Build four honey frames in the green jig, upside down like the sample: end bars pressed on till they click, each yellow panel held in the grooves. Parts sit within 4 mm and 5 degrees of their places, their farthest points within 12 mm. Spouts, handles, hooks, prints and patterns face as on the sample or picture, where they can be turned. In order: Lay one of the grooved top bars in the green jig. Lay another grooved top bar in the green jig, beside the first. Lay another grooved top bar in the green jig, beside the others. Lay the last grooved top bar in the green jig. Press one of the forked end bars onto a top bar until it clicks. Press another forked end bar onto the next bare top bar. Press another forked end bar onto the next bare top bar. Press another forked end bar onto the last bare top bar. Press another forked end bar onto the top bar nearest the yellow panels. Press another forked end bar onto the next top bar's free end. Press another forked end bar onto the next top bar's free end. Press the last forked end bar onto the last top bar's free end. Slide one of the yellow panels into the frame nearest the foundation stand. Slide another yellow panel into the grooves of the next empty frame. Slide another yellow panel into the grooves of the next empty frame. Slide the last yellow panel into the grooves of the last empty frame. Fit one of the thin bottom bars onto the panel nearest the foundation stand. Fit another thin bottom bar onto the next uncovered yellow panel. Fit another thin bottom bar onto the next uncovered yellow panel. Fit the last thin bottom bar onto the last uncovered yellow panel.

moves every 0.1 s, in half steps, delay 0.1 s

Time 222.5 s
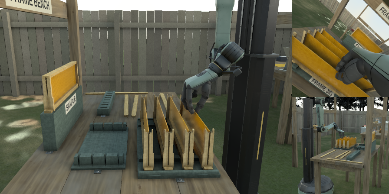C515 R548575490491600502401491491002t520544648i531565650m508564650r486549572e597534580

R500470500t500497500i500503500m500503500
R500472500t500495500i500507500m500508500r500499503
R500484500r500499505
Rt500498500r500500506
Ri500502500r500500504
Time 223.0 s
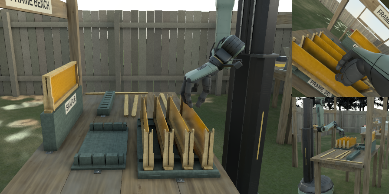C515 R548569490491600502401491491013t520539648i531571650m508572650r486548576e597534579

Rm500501500
Rr500500501
Rt500495501i500508502m499497497
Rt499479503i497525504m498484483
Rt499462502i496540502m499477461
Rt500458498i493540496m501485451
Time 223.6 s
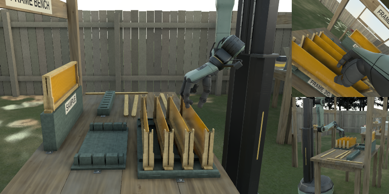C515 R548569490491600502401491491031t519526651i529591654m506560637r486548579e597534579

Rt501469496i493526495m501498462
Ri494512496m501503481
hold
hold
R497488501t500501500i499493501
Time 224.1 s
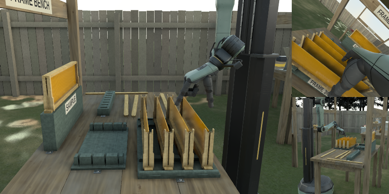C515 R548569490491600502401491491082t520487648i520625648m508553590r486548579e597534579

R495474506t500504501i499490501
R483466518t500508501i500489501
R465466532501502498500t500510500i500490500
R446478550500502496500t500511500i500494500
R432492566500502496500t500510500i500495500
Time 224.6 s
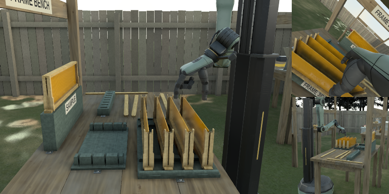C515 R542561495492600502401492492064t520498649i520609650m508552590r486548579e597534580

R425500573499502497500t500505500
R424500575499502497500i500497500
R426500574501502498500t500506500i500492500m500500498r500500499
R427500572501502498500t500501500i500499500m499500500r500500501
R427502572501502498500t500501500i500502500m500500501r500500501
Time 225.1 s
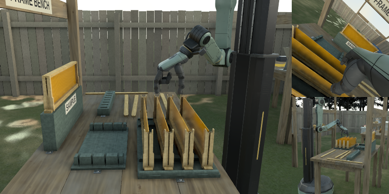C515 R520561518498600501400498493051t520507649i520602650m508553589r486548579e601534587

R431504574501502498500m500500501
R435508580501502498500
R437512584501504498500
R442516588501504498500
R448520590501502498500
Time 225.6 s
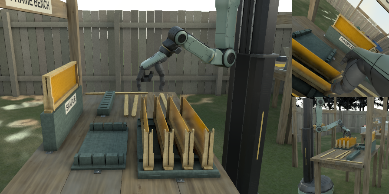C515 R504563538501600501400501495053t520507649i520605650m508552590r486548580e602534586

R456524592501502498500
R461528594501502498500
R468532598501502498500
R475534597501502498500
R482538597502504496500
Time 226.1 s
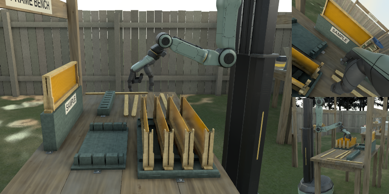C515 R492572567505600500400505497053t520507649i520605650m508552590r486548580e603534584

R488542598
R493544596501502498500
R496544595502502496500
R498544596502502496500
R498546596502502496500
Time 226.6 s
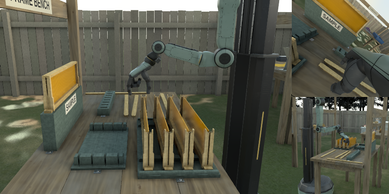C515 R491582592508600500400508498053t520507649i520605650m508552590r486548580e601534583

R498546596502502496500
R498544596502502496500
R499540588
R497536578501502498500
R498526556
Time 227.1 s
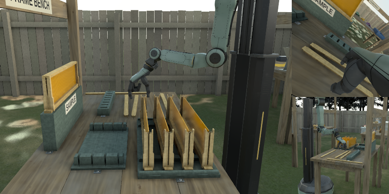C515 R491595617511599499401511500053t520507649i520605650m508552590r486548580e593534585

R499516535
R500506515503500499500
R500502504
hold
hold
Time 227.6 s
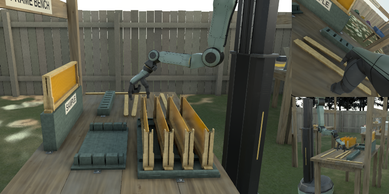C515 R490598624512599500401512500053t520507649i520605650m508552590r486548580e589533588

R501508498
R501520498
R501528498
R501530498
R509520500
